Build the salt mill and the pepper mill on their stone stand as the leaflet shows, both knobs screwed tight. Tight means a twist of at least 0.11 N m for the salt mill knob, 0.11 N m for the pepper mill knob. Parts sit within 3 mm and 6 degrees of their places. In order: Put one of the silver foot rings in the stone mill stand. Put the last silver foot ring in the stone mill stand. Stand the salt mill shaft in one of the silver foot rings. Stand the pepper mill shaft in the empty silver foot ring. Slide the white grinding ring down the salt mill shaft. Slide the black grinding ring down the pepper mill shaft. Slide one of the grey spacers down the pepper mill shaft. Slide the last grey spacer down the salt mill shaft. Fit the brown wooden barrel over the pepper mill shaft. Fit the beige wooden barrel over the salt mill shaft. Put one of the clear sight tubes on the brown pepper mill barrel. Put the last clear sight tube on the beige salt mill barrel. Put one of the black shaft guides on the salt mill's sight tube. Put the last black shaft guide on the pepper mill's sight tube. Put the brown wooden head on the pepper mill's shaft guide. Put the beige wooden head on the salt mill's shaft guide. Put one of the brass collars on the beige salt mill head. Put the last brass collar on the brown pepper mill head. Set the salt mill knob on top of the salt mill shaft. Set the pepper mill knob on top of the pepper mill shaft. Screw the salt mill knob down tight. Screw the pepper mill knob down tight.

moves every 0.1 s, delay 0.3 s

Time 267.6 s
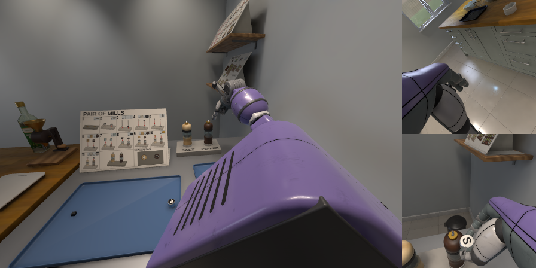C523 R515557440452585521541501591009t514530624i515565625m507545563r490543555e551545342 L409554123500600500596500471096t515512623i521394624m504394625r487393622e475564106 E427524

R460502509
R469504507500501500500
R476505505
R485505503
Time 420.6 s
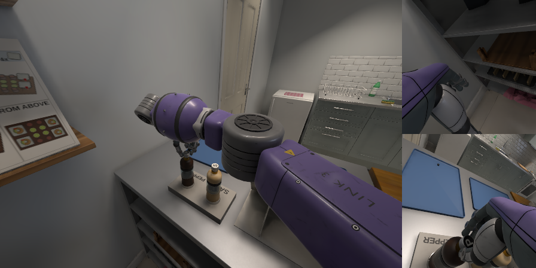C528 R488583364500600500586500551020t514528625i524563625m506564625r489544555e524535302 L446694287501600500539500408096t515512623i521394624m504394625r487393622e451612197 E494529

R501499501500459500500m500503500r501498505e551493511
R501500500500449500500t501498500i500503500r501497506
R501500499499443500500r501498507
R500500499499442500500r500499505e555501500
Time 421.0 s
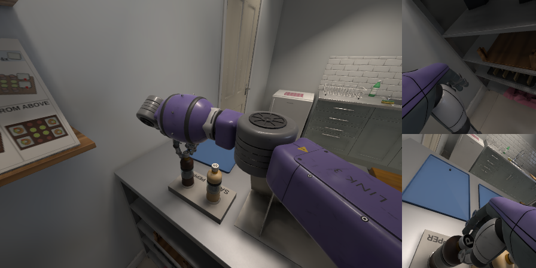C528 R488583364500600500573499568027t514525625i524567625m506568625r489543556e533534305 L446694286501600500539500408096t515512623i521394624m504394625r487393622e451612197 E494529

R500500500499442501500r500500504
R500500500499444501500
R501499501500449501500
R501500501500453501500e513509497
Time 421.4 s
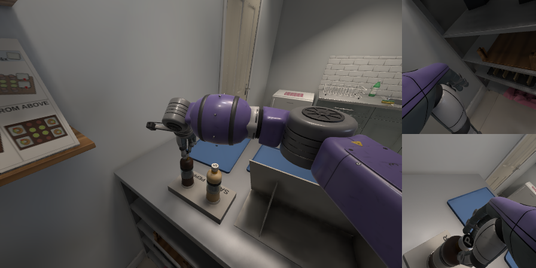C528 R488583363501600500490500600031t515524624i524569625m506569625r490540564e561533306 L446694286501600500539500408096t515512623i521394624m504394625r487393622e451612196 E494529

R500500501500455501500
R500499502500455501500
R500501502499455501500
R500500502500456501500
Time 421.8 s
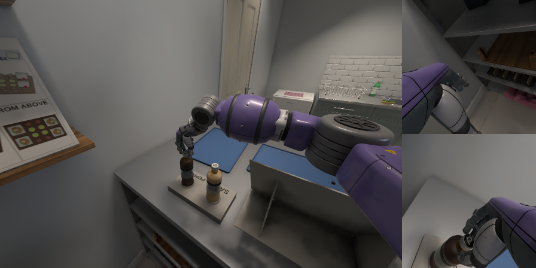C528 R488583363501600500425501566031t515524625i524570625m506569625r490540566e567538305 L446694286501600500539500408096t515512623i521394624m504394625r487393622e451612196 E494529

R499500501500460500500
R499500500500468500500
R499499499500479500500
R500500499500489500500
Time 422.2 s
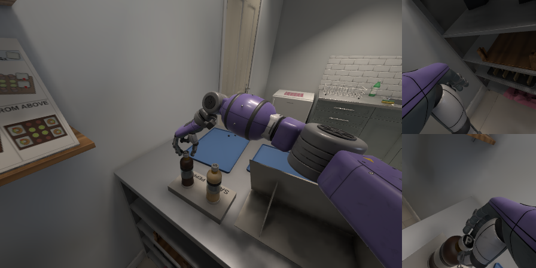C528 R488583364500600500400500508031t515524625i524570625m506569625r490540566e553541307 L446694286501600500539500408096t515512623i521394624m504394625r487393622e451612196 E494529

hold
R501500501501499499500
hold
R500500500
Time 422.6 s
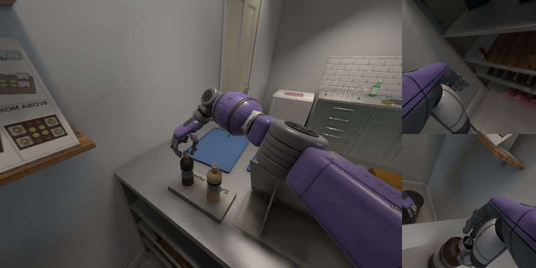C528 R488583363499600500402499481031t515524625i524570625m506569625r490540566e543540306 L446694286501600500539500408096t515512623i521394624m504394625r487393622e451612196 E494529

hold
hold
Rt500505500i500497500m500495500
Rt500506500i500491500
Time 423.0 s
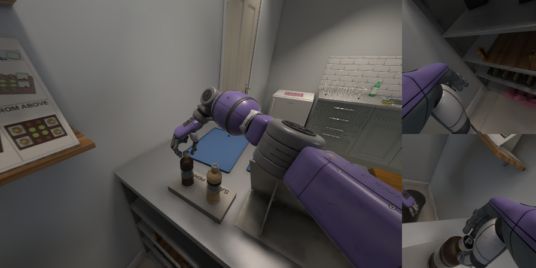C528 R488583363500600500402500480031t515524625i524570625m506569625r490540566e543539306 L446694286501600500539500408096t515512623i521394624m504394625r487393622e451612196 E494529

R500500500500501500500m500495500
Rt500505500i500496500m500495500
Rt500502499i499500500m500499499
R500500500500501500500t501508497i499498499m500497498r500500499
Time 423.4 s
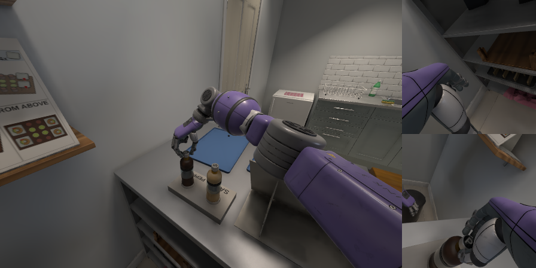C528 R488583364500600500402500481022t515528625i524564625m506565625r490540566e543539306 L446694286501600500539500408096t515512623i521394624m504394625r487393622e451612196 E494529

R500500500500504500500t501510497i499496499m500496498r500500497
R500500501500508500500
R500500501500517500500r500500497
R500500500500528500500r500500497e541503499
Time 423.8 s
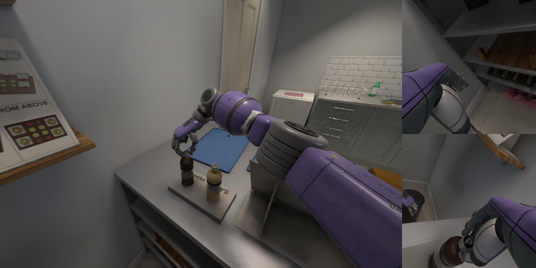C528 R488583363500600500401500484019t515530624i524563625m506564625r490541565e545540306 L446694286501600500539500408096t515512623i521394624m504394625r487393622e451612196 E494529

R501500499500537501500t501509498i499495498m500495498
R501500499500544501500t501511497m500494498r500500497
R500500499500545501500t501512497i499494498r500501497
R499500500500544501500t502513497m499493498
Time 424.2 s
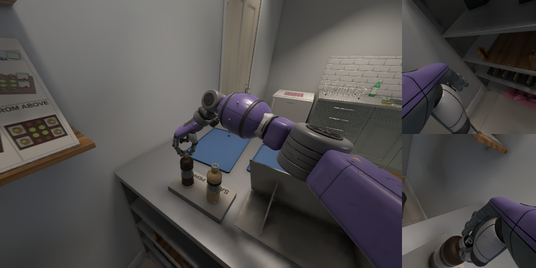C528 R488583364501600501402500522019t515530624i524563625m506564625r490541561e560541306 L446694286501600500539500408096t515512623i521394624m504394625r487393622e451612196 E494529

R499500500500545501500r500501498e502491500
R499500500500547500500r500501498
R499500500500549500500
R500500501500554500500
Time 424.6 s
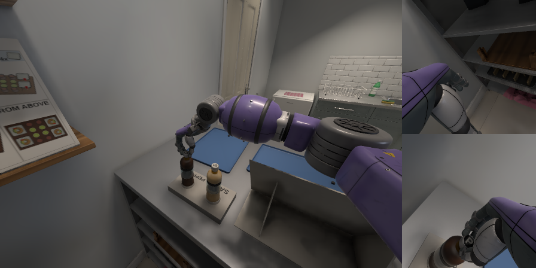C528 R488583364500600500437500578018t515531624i524563625m506564625r490542558e567537305 L446694286501600500539500408096t515512623i521394624m504394625r487393622e451612196 E494529

R500500501500559500500e455494504
R500500501500559500500
R500500500500559499500e439495497
R500500500500554499500
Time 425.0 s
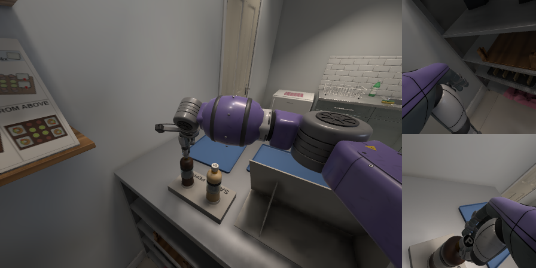C528 R488583364500600500499500600017t515531624i524563625m506563625r490542556e560535306 L446694286501600500539500408096t515512623i521394624m504394625r487393622e451612196 E494529

R500500499500547499500
R500500498499532499500
R500500498499517499500
R500500499500507500500t501510497m500495498r499501499
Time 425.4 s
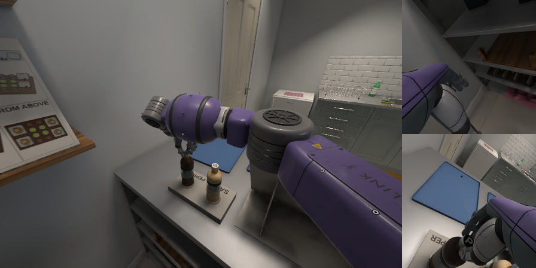C528 R488583364500600501578500563018t515531624i524563625m506564625r490542556e530534304 L446694286501600500539500408096t515512623i521394624m504394625r487393622e451612196 E494529

Rt501508498i499496499m500496498
hold
hold
Rt501505499i500497499m500497499
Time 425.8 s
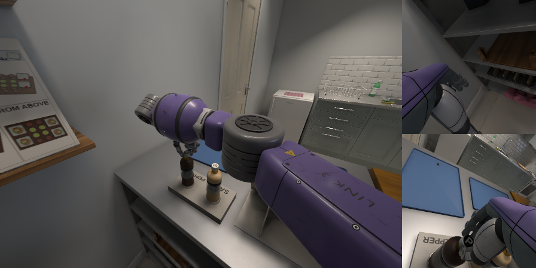C528 R488583364500600500586500550018t515530624i524563625m506564625r489543555e523535302 L446694286501600500539500408096t515512623i521394624m504394625r487393622e451612196 E494529

Rt500501500i500499500m500499500
Rt500499500i500501500m500501500
R500500499500498500500t500499500i500502500m500502500
R499500499500494500500t500498500i500502500m500502500
R500500500500489500500t500497500i500503500m500503500
R500500500500474500500t500496500i500504500m500504500r500499503e534494510
R500500500500459500500r500499505
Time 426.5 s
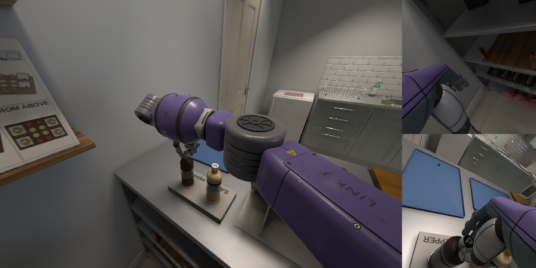C528 R488583364500600500584500554022t515528624i524565625m506566625r489543555e525535303 L446694286501600500539500408096t515512623i521394624m504394625r487393622e451612196 E494529

R502500500499449500500i500503500
R501500500499443500500m501501500r501499505e561497504
R500500499499442501500r501499505
R500500499499441501500
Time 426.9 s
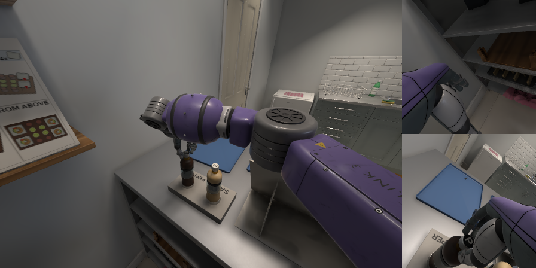C528 R488583364501600500544499590030t515525624i524569625m506570625r489542559e544533306 L446694286501600500539500408096t515512623i521394624m504394625r487393622e451612196 E494529

R501499500500445501500r500499503e538506495
R501500501500448501500r500499502
R500499501500451501500
R500500501500455501500
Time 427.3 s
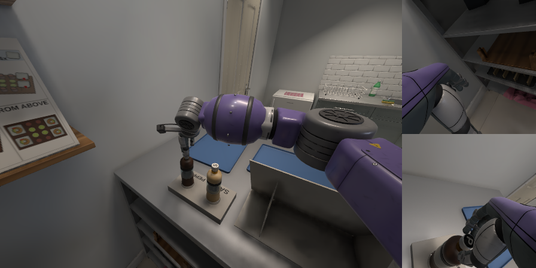C528 R488583363501600500462501593031t515524624i524570625m507570625r490541564e564534306 L446694286501600500539500408096t515512623i521394624m504394625r487393622e451612196 E494529

R500499502500455501500
R500500501499454501500
R500501501500455501500
R500501501500459500500
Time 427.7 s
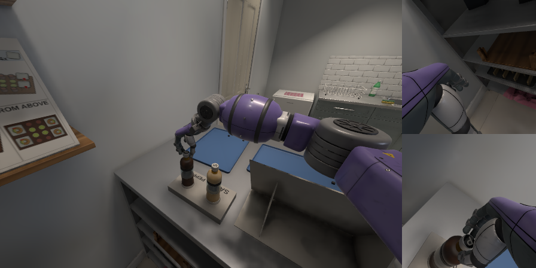C528 R488583363501600501416501554031t515524624i524570625m507570625r490540566e567538305 L446694286501600500539500408096t515512623i521394624m504394625r487393622e451612196 E494529

R500500500500467500500
R499499499500479500500
R500500500501490499500
hold
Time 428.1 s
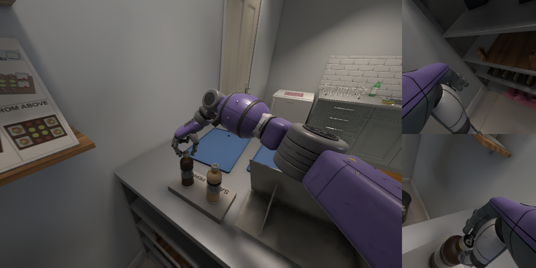C528 R488583364500600500400500495031t515524624i524570625m507570625r490540566e553542307 L446694286501600500539500408096t515512623i521394624m504394625r487393622e451612196 E494529

hold
R500500500500500500500
hold
hold
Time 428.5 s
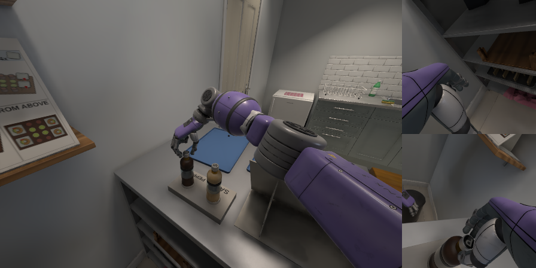C528 R488583364500600500402500481031t515524624i524570625m507570625r490540566e543540306 L446694286501600500539500408096t515512623i521394624m504394625r487393622e451612196 E494529

Rt500505500i500495500m500495500
Ri500490500
R500500500500501500500t500505500i500495500m500495500
Rt500505500i500495500m500494500
Rt501502499i499499499m500499499
R500500500500501500500t501506498i499496499m500498498r500500499
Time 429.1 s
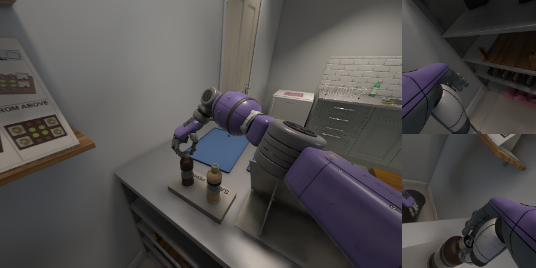C528 R488583363500600500402500481022t515528625i524564626m507566625r490540566e543540306 L446694286501600500539500408096t515512623i521394624m504394625r487393622e451612196 E494529

R500500500500504500500t501510497i499495499m499496498r500500497
R500500500500508500500i499495499
R501500500500518500500t501510498i499494499r500500497e531503501
R500500500500528500500r500500497
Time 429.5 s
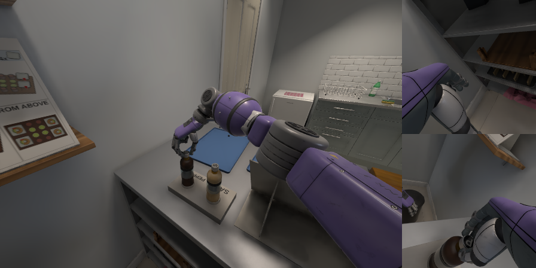C528 R488583363500600500402500483020t515529624i524563625m507565625r490540565e544540306 L446694286501600500539500408096t515512623i521394624m504394625r487393622e451612196 E494529

R500500500500537500500t502510497m500495498
R500500500500543500500t502512497i499494498m500493498r500500497
R500500499500545501500t502514496m500493497r500501497e528486496
R500501499500544501500t502513496
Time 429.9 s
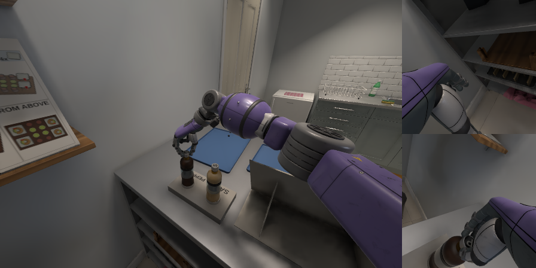C528 R488583364501600500401501514018t514530624i524561626m506564625r490540561e556541307 L446694286501600500539500408096t515512623i521394624m504394625r487393622e451612196 E494529

R500500499500546501500r500501498e503493499
R499500500500547501500r500501498
R498500501500550501500
R499500500500555500500
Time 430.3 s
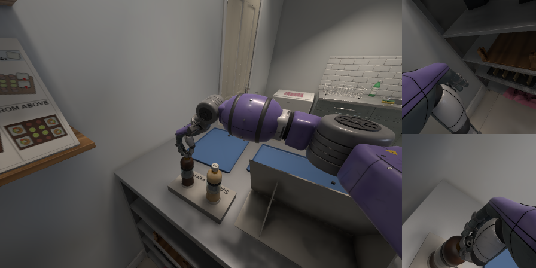C528 R488583363501600500431500572017t514530624i524561625m506564625r490541558e567536305 L446694286501600500539500408096t515512623i521394624m504394625r487393622e451612196 E494529

R499500500500558499500i499494498r500501499e454494505
R499500501500559499500
R499500500500558499500e439495497
R500500500500555499500
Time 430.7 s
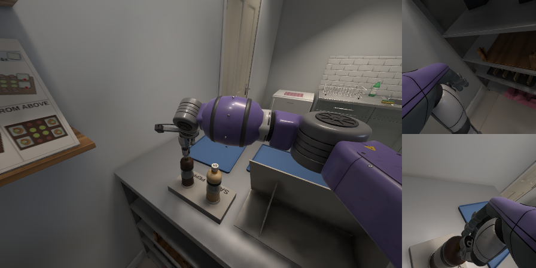C528 R488583364500600500511500599017t514530624i524561625m506564625r490542556e554534307 L446694286501600500539500408096t515512623i521394624m504394625r487393622e451612196 E494529

R500500499500546499500
R500500498499531500500
R500500498499517500500
R500500499500507500500t502512497i499495498m500494498
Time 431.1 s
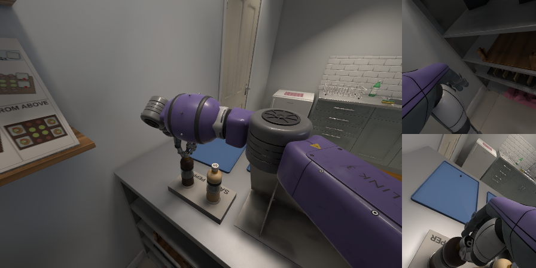C528 R488583364500600501573499568017t514530624i524561625m506564625r490543556e536534305 L446694286501600500539500408096t515512623i521394624m504394625r487393622e451612196 E494529

R500500499t502509498i499496499m500496499
hold
hold
Rt501506499i500497499m500497499
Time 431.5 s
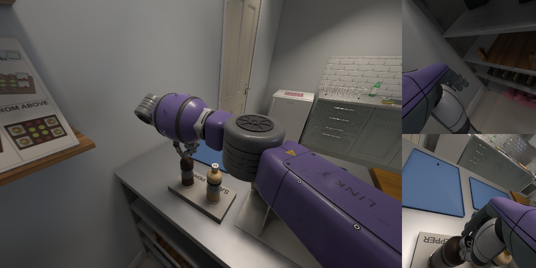C528 R488583363500600500587500550018t514530624i524561625m506564625r490543556e524535302 L446694286501600500539500408096t515512623i521394624m504394625r487393622e451612196 E494529

Rt500501500i500499500m500499500
R500500500499500499500t500499500i500501500m500501500
R500500500499499499500t500499500i500502500m500502500
R500500500500495500500t500498500i500503500m500502500
R501500500500488500500t500498500i500503500m500503500
R501500500500473500500t500496500i500506500m500504500r500499503e536494510
